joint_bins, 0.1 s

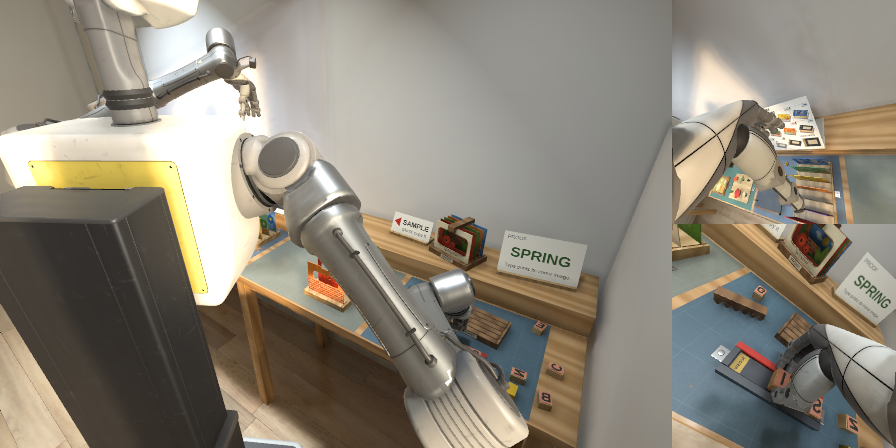R joints -47 41 8 125 21 -51 43, 228 -554 38, -10 8 -99, 86 -49 -12, 26, tips 15 27 134, 25 70 135, 6 70 135, -12 47 60. L joints 85 40 -51 103 60 -102 71, 689 56 523, 0 0 -100, -100 0 0, 104, tips 9 10 133, 25 -112 135, 6 -113 135, -11 -113 131. Torso joints 840. Base. Camera -435 -365 701, 88 11 -45, 11 -99 -3

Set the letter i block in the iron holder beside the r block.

126 120 129 127 119 137 126 28 128 128 128 128 128 128 128 128 128 128 128 128 128 128 128 128 128 128 128 255 128 128 128 128 128 128 128 128 128 128 128 128 128 128 128 128
